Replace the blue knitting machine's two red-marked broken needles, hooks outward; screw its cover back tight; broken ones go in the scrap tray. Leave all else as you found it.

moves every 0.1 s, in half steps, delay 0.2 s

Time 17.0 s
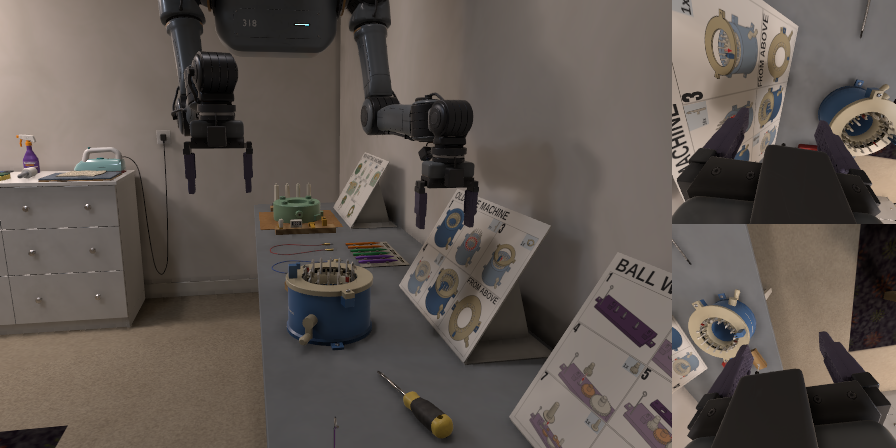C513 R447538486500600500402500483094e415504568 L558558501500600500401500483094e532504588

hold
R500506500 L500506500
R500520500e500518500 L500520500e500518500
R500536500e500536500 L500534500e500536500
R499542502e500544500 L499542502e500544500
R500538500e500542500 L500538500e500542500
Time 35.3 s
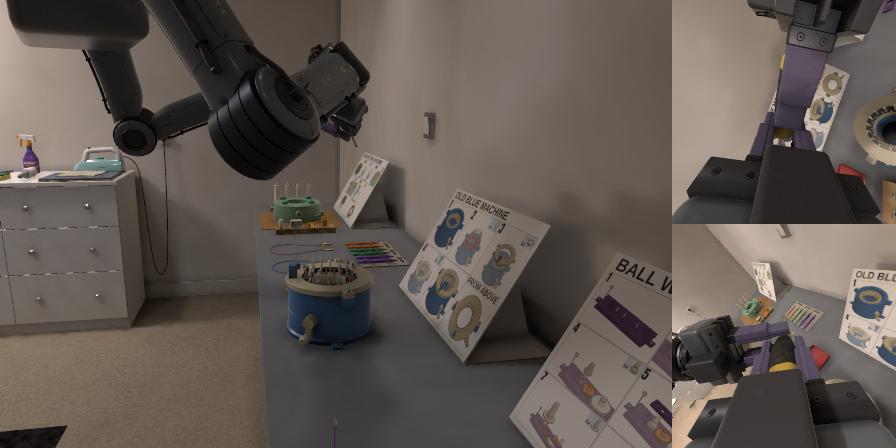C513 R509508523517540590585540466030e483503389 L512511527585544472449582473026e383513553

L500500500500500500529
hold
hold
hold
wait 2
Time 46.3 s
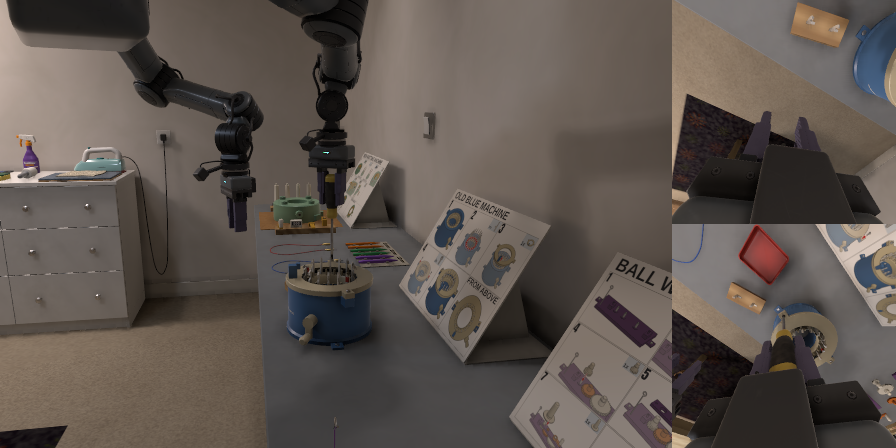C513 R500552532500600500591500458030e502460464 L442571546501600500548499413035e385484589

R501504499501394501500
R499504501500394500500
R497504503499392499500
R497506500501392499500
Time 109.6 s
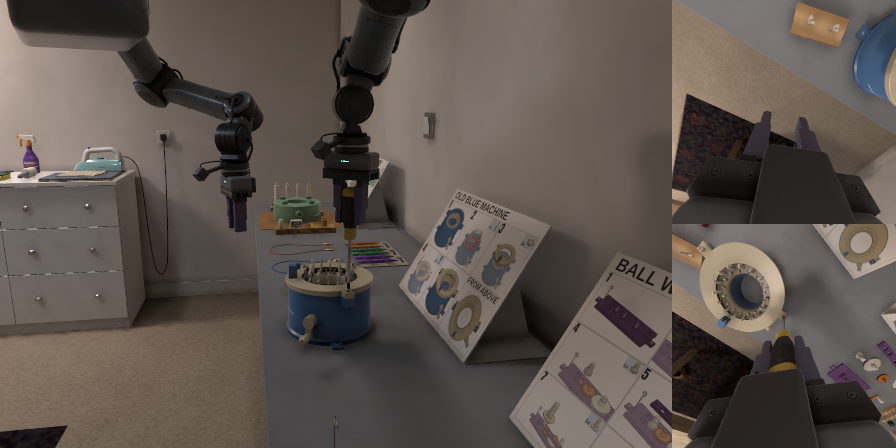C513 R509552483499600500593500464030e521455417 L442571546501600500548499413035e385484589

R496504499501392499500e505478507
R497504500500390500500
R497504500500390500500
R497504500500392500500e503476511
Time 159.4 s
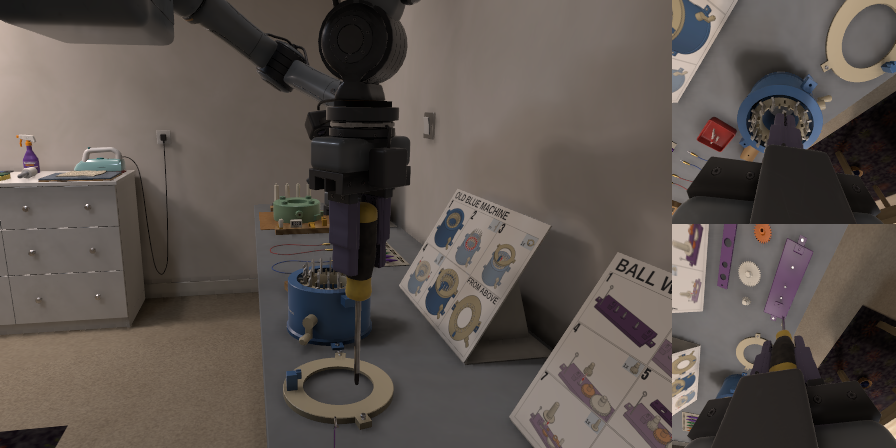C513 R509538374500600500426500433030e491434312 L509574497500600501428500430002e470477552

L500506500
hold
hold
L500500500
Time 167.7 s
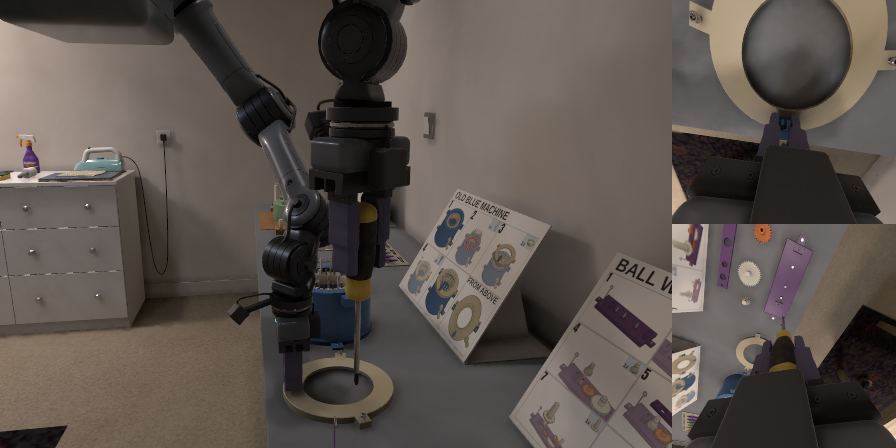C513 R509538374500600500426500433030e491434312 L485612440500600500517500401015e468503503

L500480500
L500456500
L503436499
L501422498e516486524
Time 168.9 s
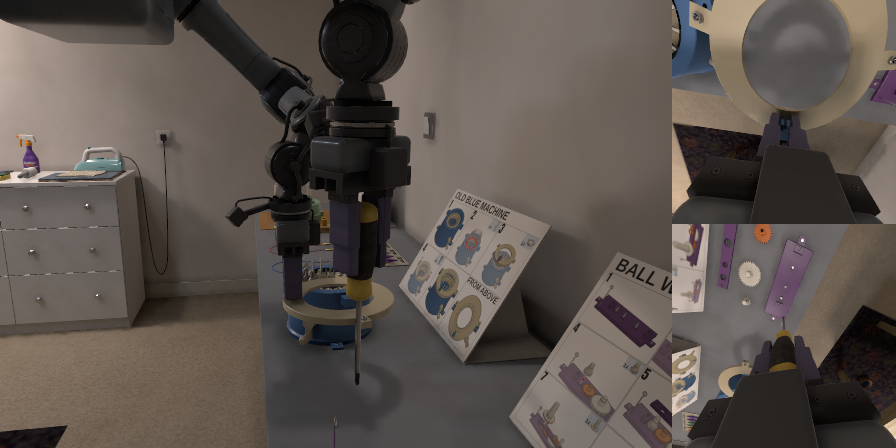C513 R509538374500600500426500433030e491434312 L484573452501600500517500401015e477491523

L492500599499500502500e478462593
L492500599e461472592
L492500599e453472589
L492500599e448468585
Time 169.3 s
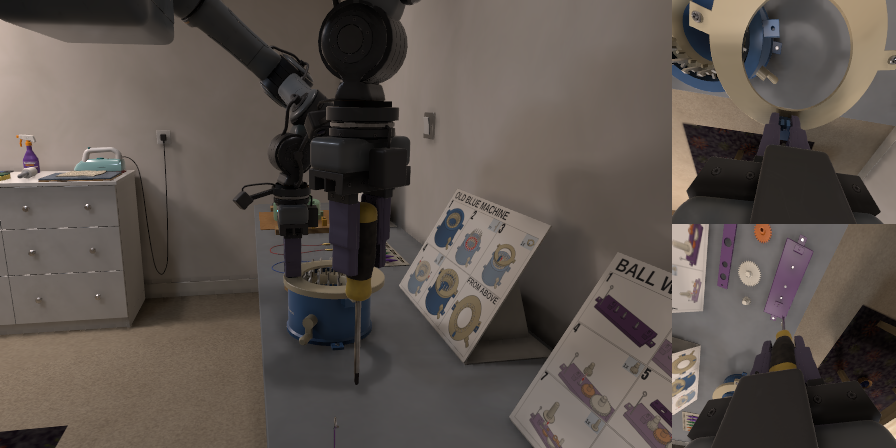C513 R509538374500600500426500433030e491434312 L482573474500600500517500401015e472483544

L494500595e444468576
L493500588e439474565
L493504571
L497508553
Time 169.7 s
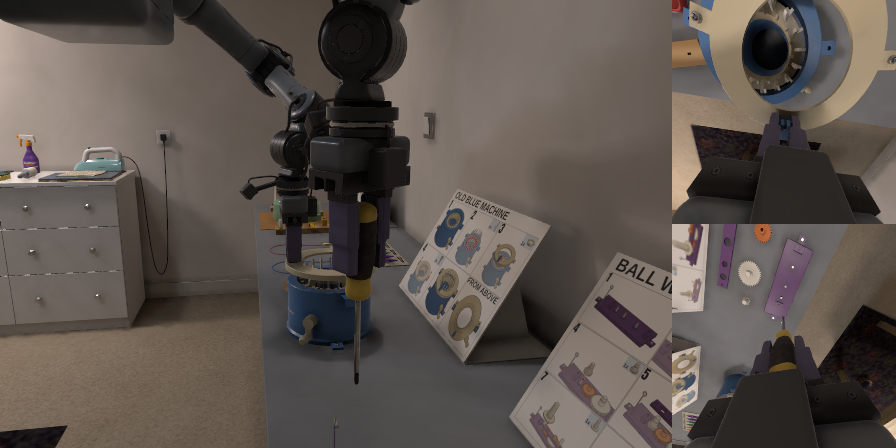C513 R509538374500600500426500433030e491434312 L480573496499600500517500401015e459477561

L500518530
L499526513
L499518502
hold
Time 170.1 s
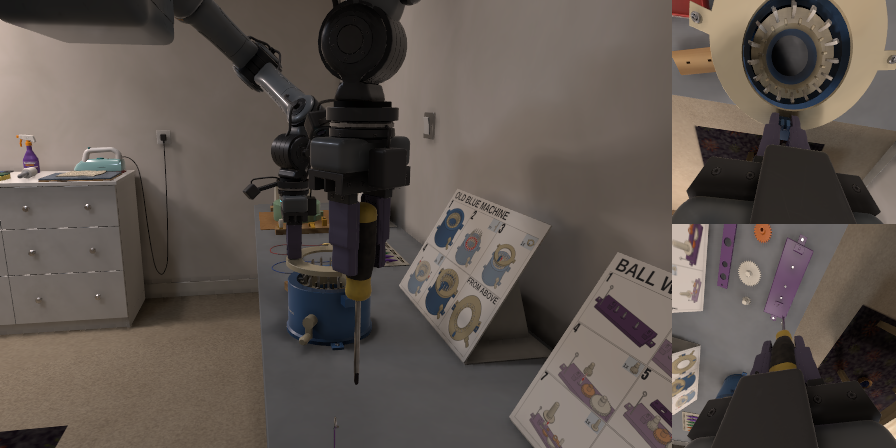C513 R509538374500600500426500433030e491434312 L480577503499600500517500401015e454475566

hold
hold
L500500500
L500504500
L498510499
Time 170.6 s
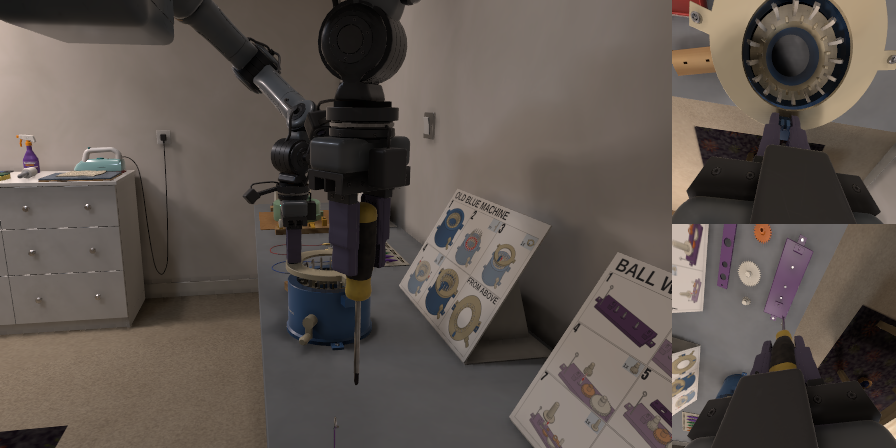C513 R509538374500600500426500433030e491434312 L480577503500600500517500401015e454476565

L499510497501498498500
L500510500
L500510500
L500510500
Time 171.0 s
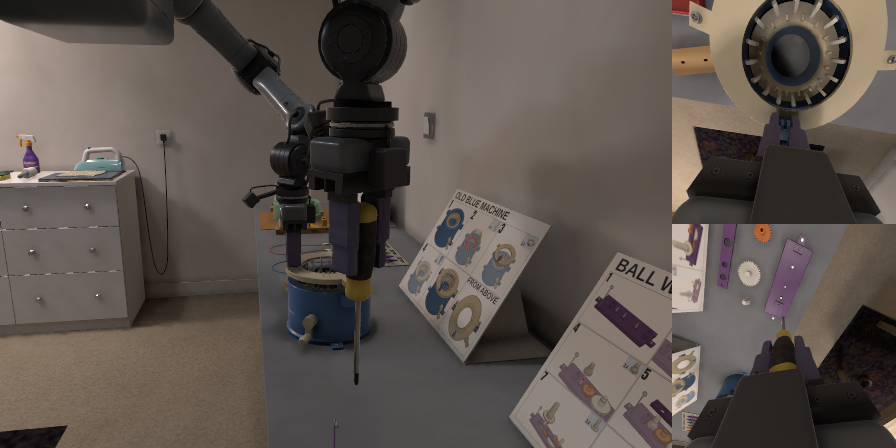C513 R509538374500600500426500433030e491434312 L480580503500600500517500402015e454477565

L500510500
L500510500
L501510498
L501512498
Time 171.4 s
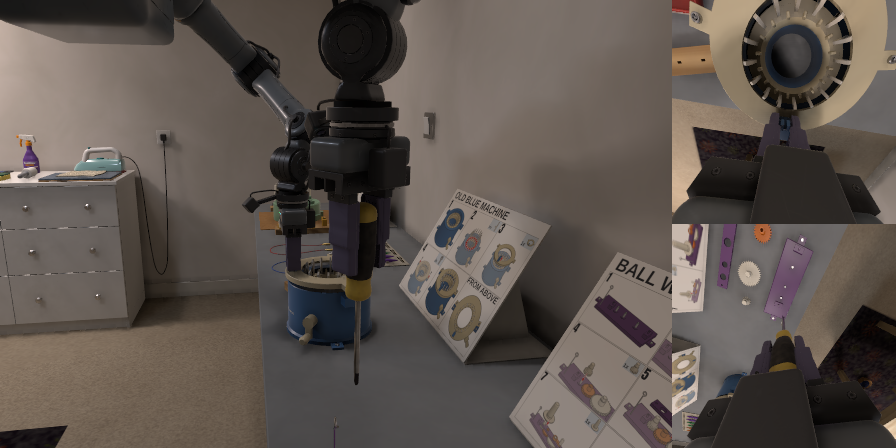C513 R509538374500600500426500433030e491434312 L480582503500600500517500402015e453478564

L500512500
L500510500
L500510500
L500510500
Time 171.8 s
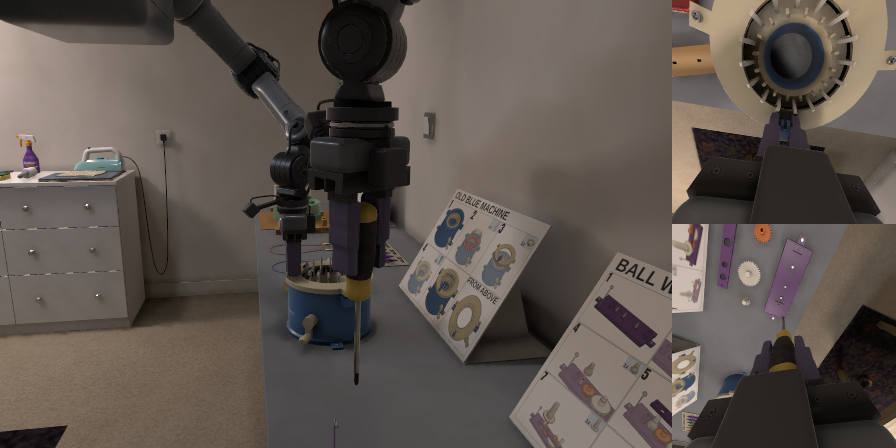C513 R509538374500600500426500433030e491434312 L480585503500600500517500402015e453479564

hold
hold
L500500500
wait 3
L500500500500500500521
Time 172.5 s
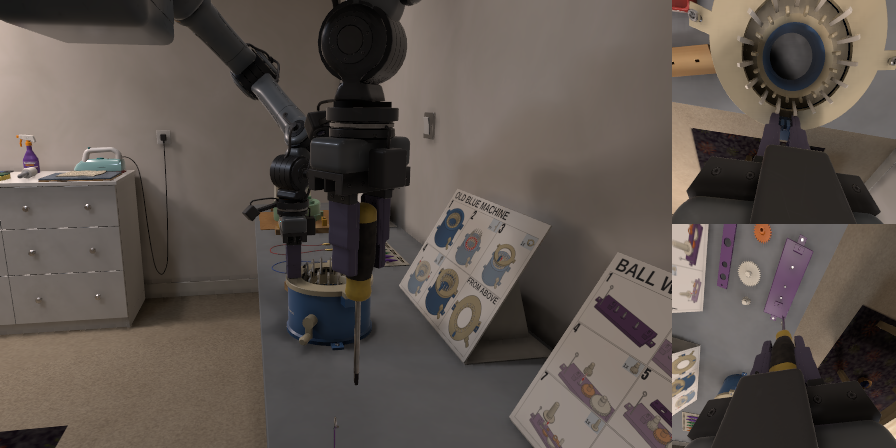C513 R509538374500600500426500433030e491434312 L480585503500600500518500402015e453479563

hold
hold
hold
hold
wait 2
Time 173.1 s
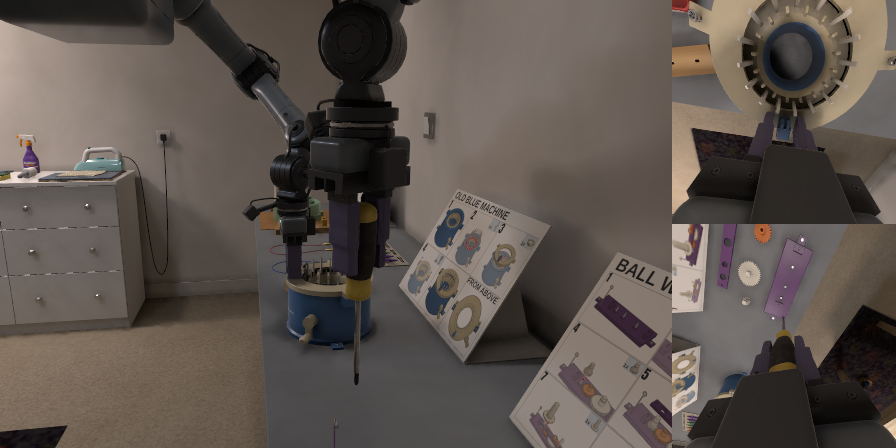C513 R509538374500600500426500433030e491434312 L480585503500600500518500402036e453479563

L500486500
L502468501
L512454503
L520450504499502502500
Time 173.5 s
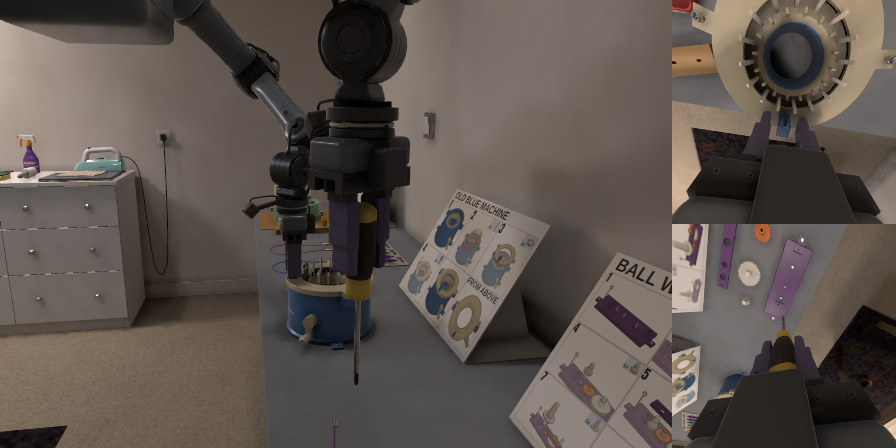C513 R509538374500600500426500433030e491434312 L480582503501600500518500402036e453478564

L524456506
L524468506
L514484504
L504494500
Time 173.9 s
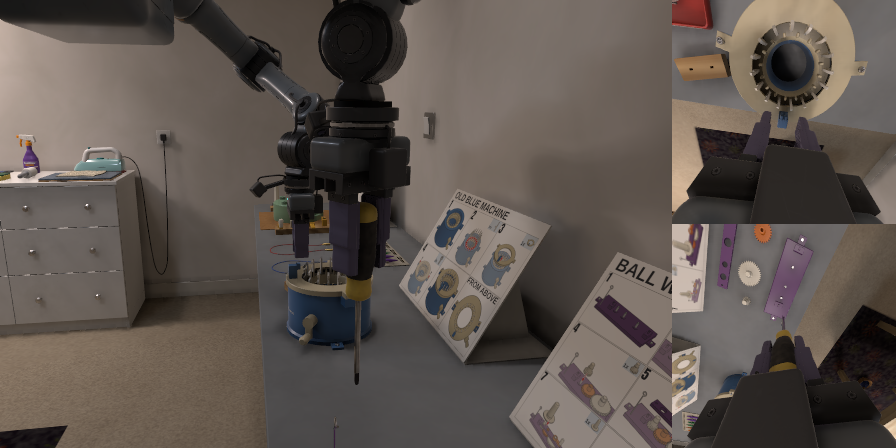C513 R509538374500600500426500433030e491434312 L485572504500600500517500401036e455474566

hold
hold
hold
B499504507
B496512521
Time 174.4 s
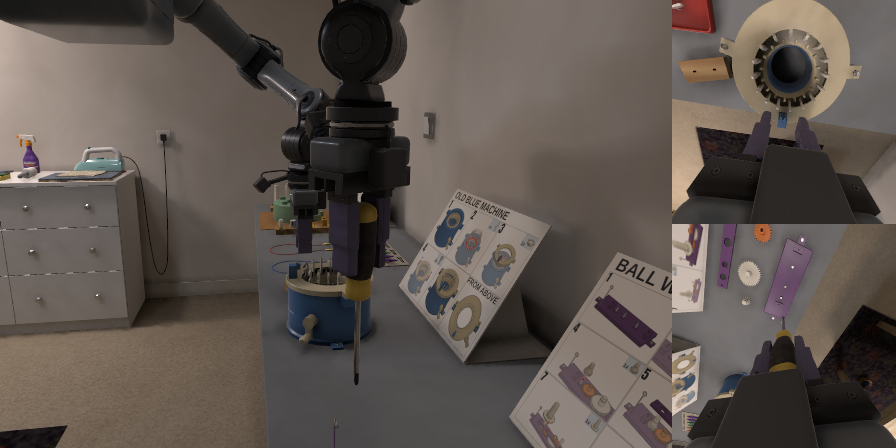C513 R509538374500600500426500433030e491434312 L485572504500600500517500401036e455474566

B493521538
B490528552
B489533561
B488535564
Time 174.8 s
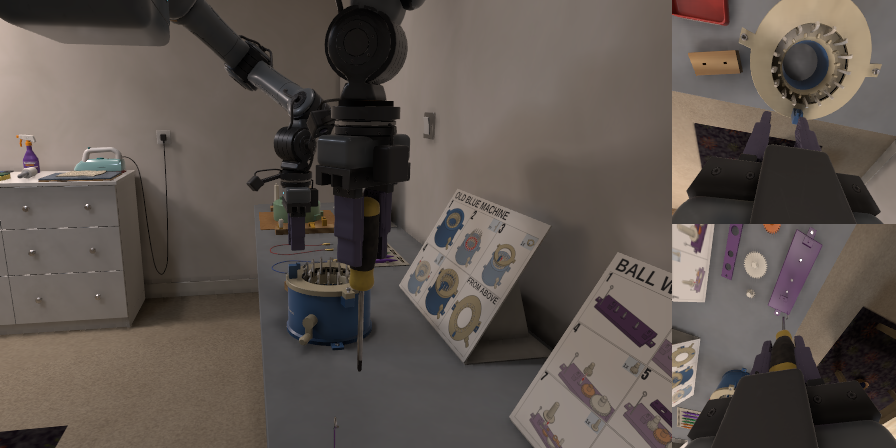C513 R511538388499600500432500427030e500434328 L476572515500600500525500403036e437474576

B488535563
B489531556
B491525545
B494516531
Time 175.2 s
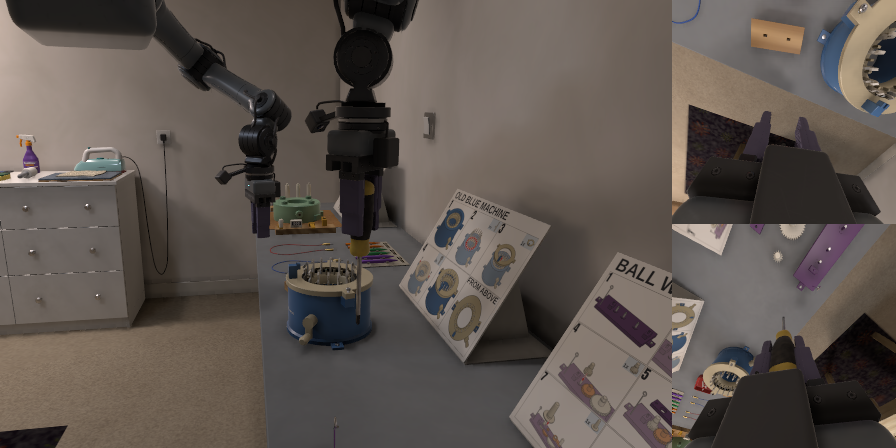C513 R510539421499600500448500415030e511434360 L451572540500600500543500410036e402474591

B497507515
hold
hold
hold
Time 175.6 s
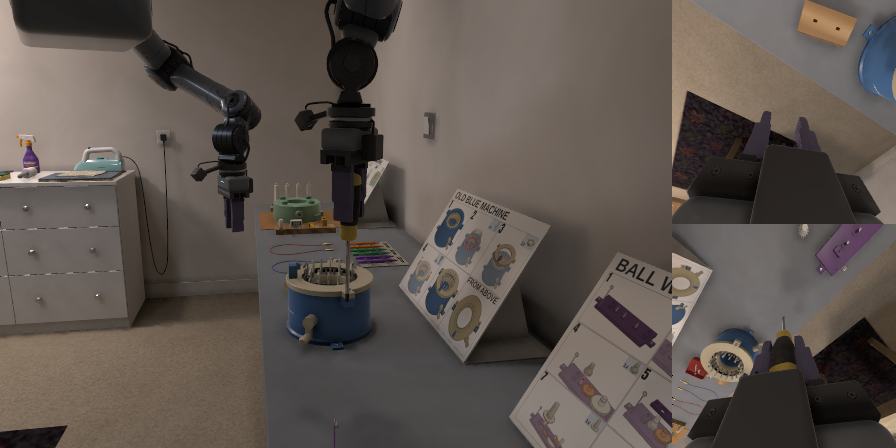C513 R508539434499600500455500411030e513434370 L440572548500600500550500414036e391474594

hold
hold
hold
R498502523
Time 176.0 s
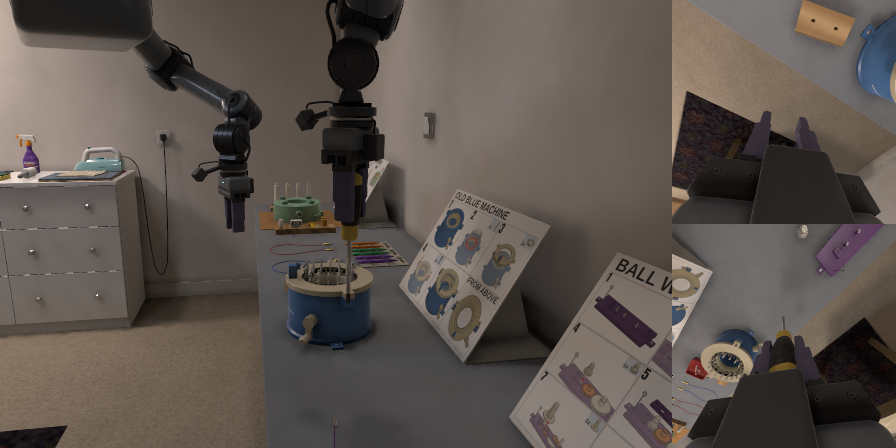C513 R508538433499600500454500411030e513434369 L440572547500600500550500413036e391474594

R497504547
R496504571500498500500
R495504589
R493506606
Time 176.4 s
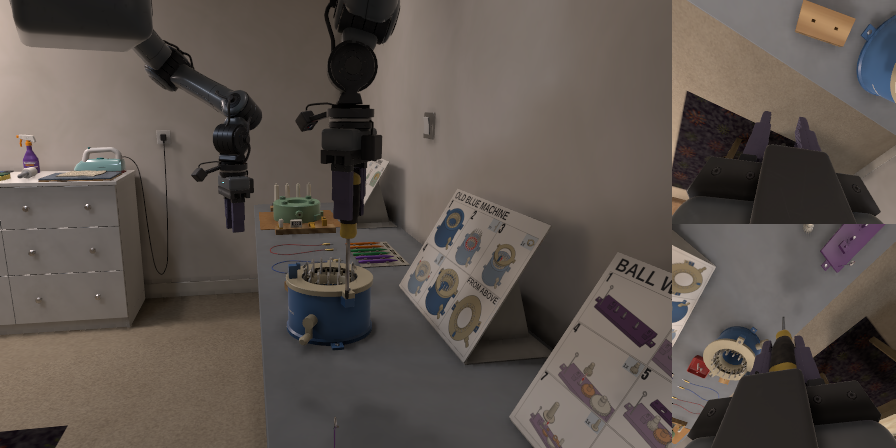C513 R507539443499600500455500411030e519434380 L440572547500600500550500413036e391474594

R493506618500498500500e530504628
R490508620e520502630
R490506618501498499500
R491506602
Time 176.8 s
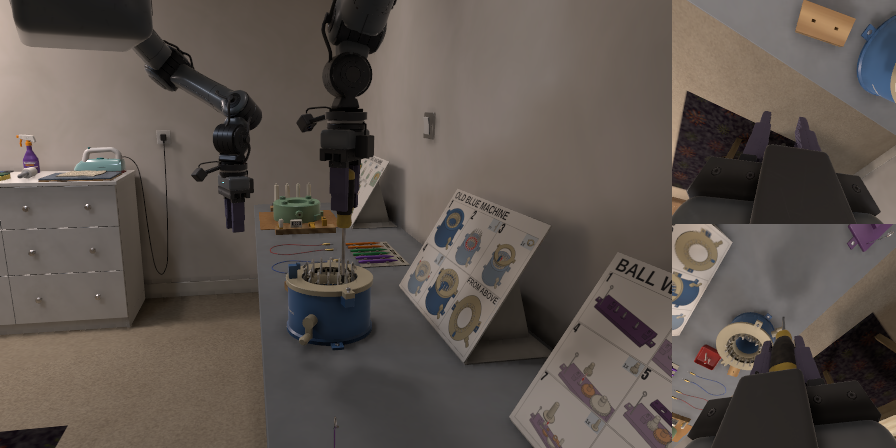C513 R506541468499600500456499410030e525435408 L440572547500600500550500414036e391474594

R493504585
R494504561501498499500
R495502543
R498500523
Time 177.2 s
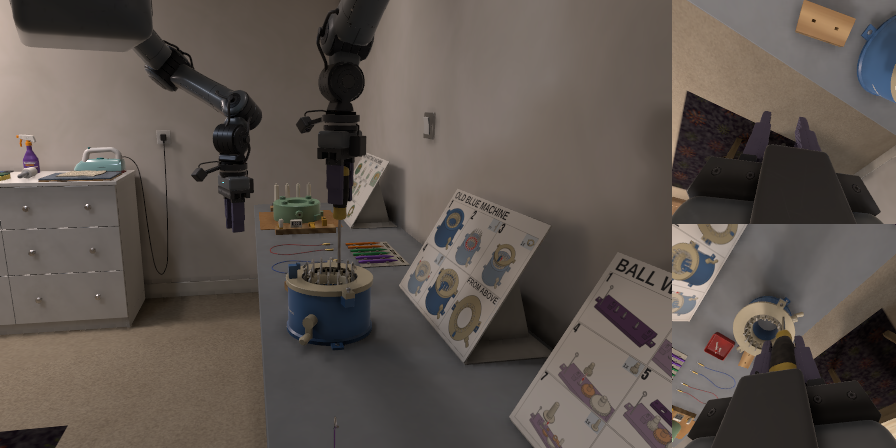C513 R504542487500600500457500410030e524437427 L440572547500600500550500413036e391474594

hold
hold
hold
hold
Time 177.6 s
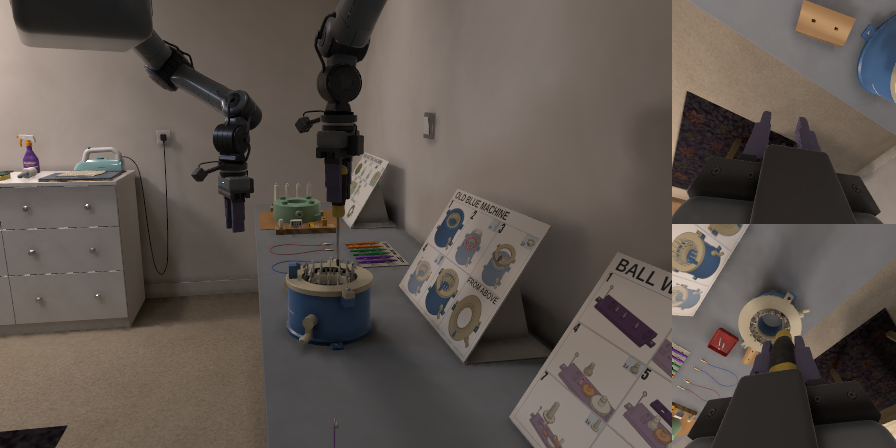C513 R504542490500600500457500410030e524438429 L440572547500600500550500413036e391474594

hold
R501500499
hold
R501500499
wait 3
R501502496500492500500
R505504491500484500500
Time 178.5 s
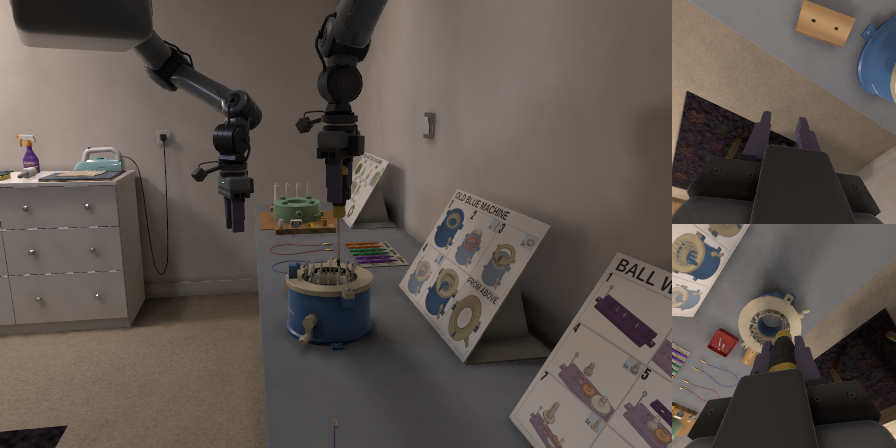C513 R504542490500600500457500410030e524438429 L440572547500600500550500413036e391474594

R508506488500478500500
R511508486500472500500
R511510483500466500500
R512510481500466500500
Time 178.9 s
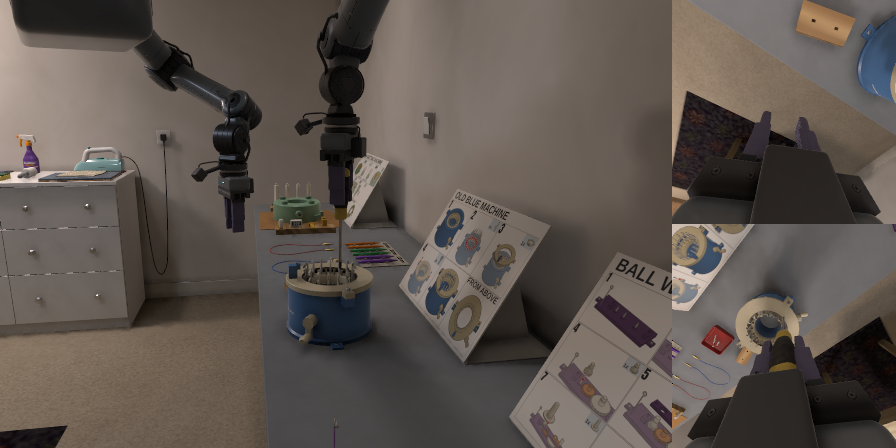C513 R505544488500600500470500405030e524437427 L440572547500600500550500413036e391474594

R512510484500466500500
R511510483500468500500
R508508486500476500500
R507508490500482500500
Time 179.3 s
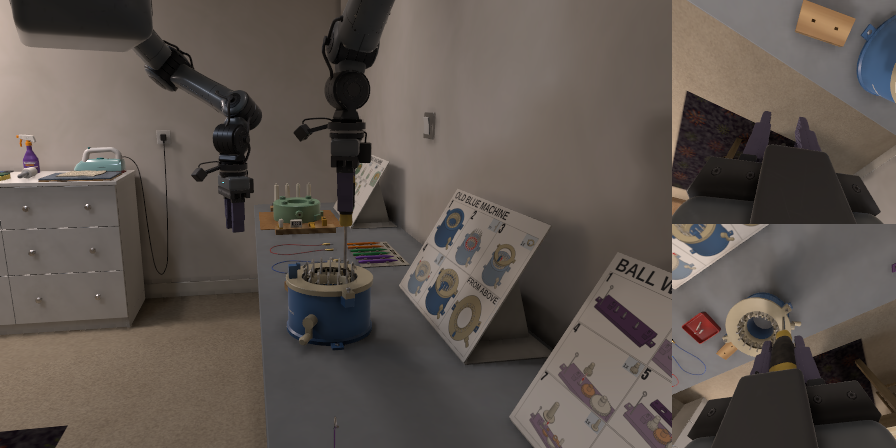C513 R508546484500600500496500400030e525437424 L440572547500600500550500413036e391474594

R504514496500490500500
R501520499
R500518500
R500516500
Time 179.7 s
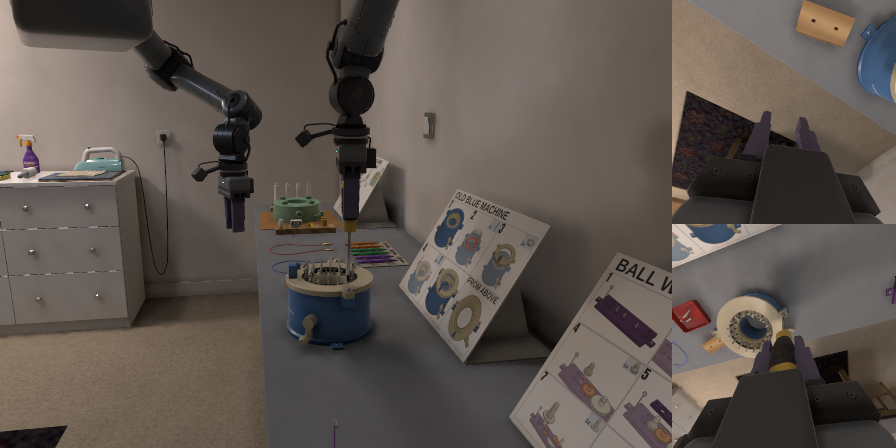C513 R509549482500600500507500400030e525438424 L440572547500600500550500413036e391474594

hold
hold
hold
R500504500500516500500
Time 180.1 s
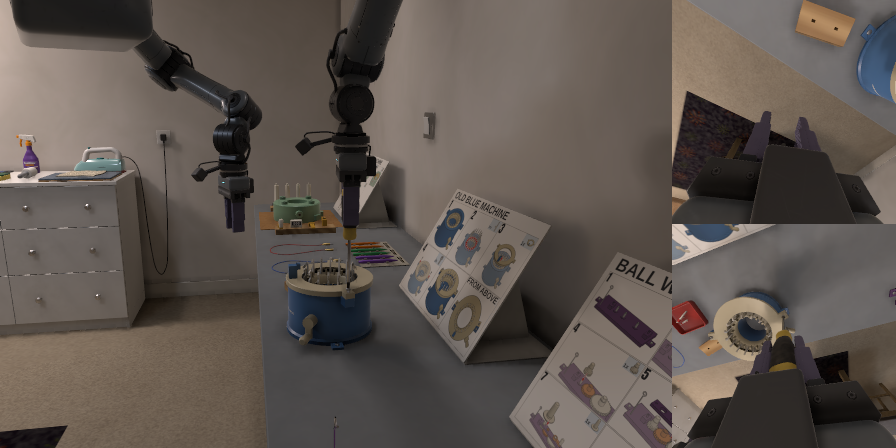C513 R509551482500600500507500400030e525439424 L440572547500600500550500413036e391474594

R499506499500536500500
R499506499500566500500
R499506499500594500500
R500506497501606501500e500520486
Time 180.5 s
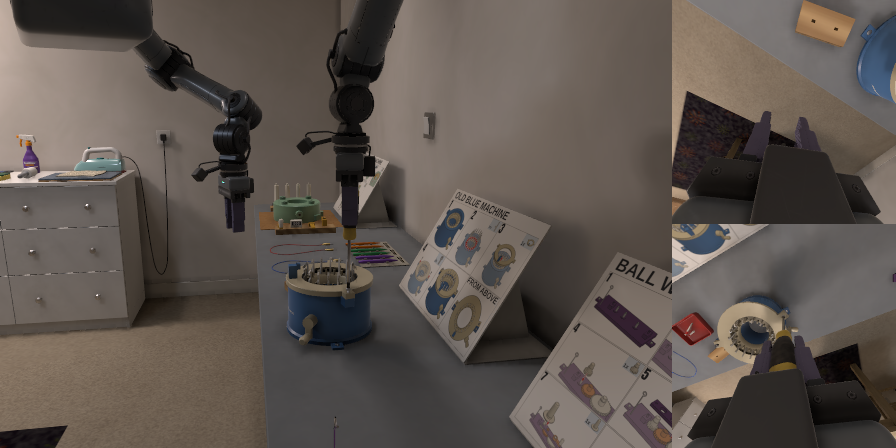C513 R509551482500600500479500402030e525441423 L440572547500600500550500413036e391474594

R500506497501606501500
R499506499500606500500
R499506499500608500500
R499506499500608500500
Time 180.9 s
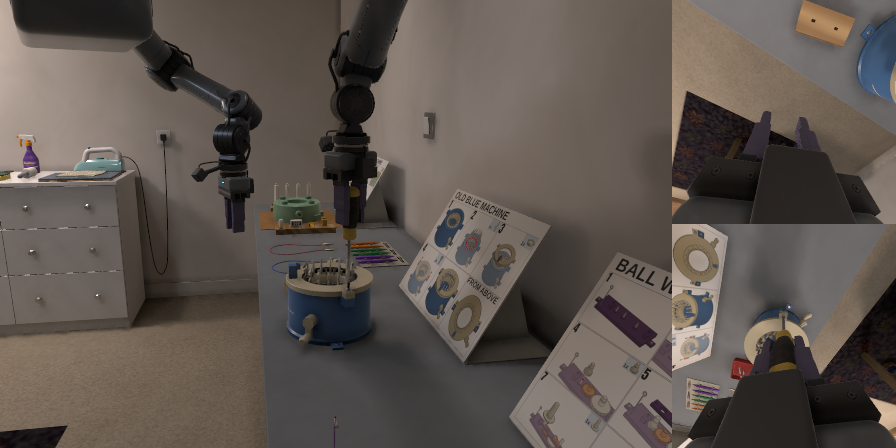C513 R509551482500600500415500447030e525446420 L440572547500600500550500413036e391474594

R497504500500608500500
R497504500500608500500
R497504500500606500500
R497504500500606500500
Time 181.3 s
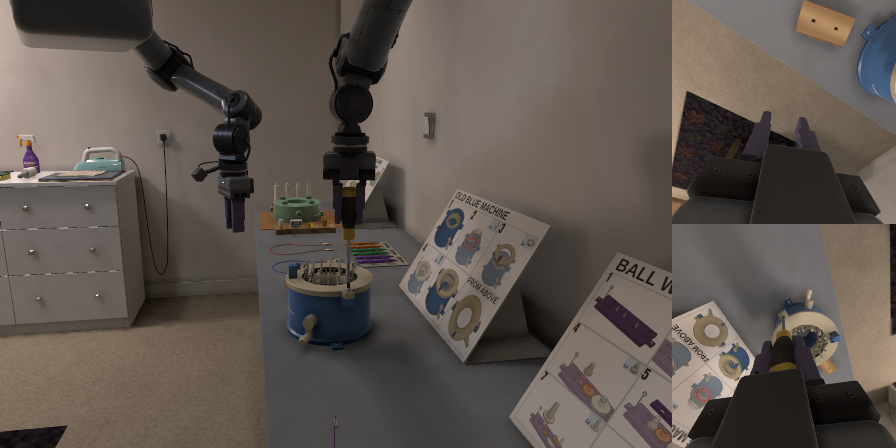C513 R508551482500600500404500526030e524451417 L440572547500600500550500413036e391474594

R497504500500608500500
R499504501500606500500e499504501
R500504503499606501500e502492507
R500504503499608501500
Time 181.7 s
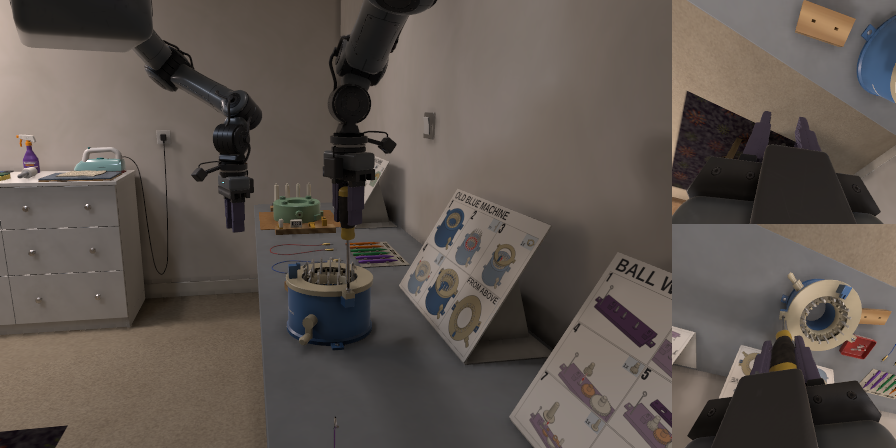C513 R508551482500600500453500588030e523455416 L440572547500600500550500414036e391474594

R500504500500608500500e500500500
R500504500500606500500
R500504500500606500500e499506499
R500504500500608500500e500498506
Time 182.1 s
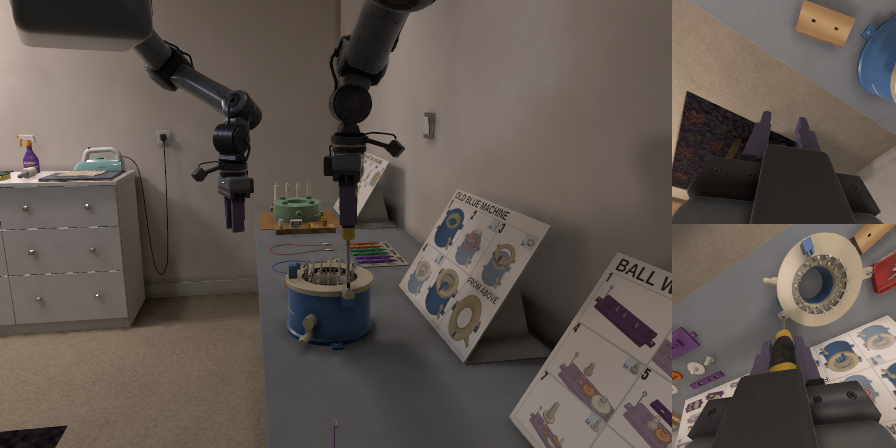C513 R508552483500600500532500595030e523455417 L441572547500600500550500413036e391474594

R500504500500606500500
R500504500500606500500e500500500
R500504500500608500500e501494501
R500504500500608500500
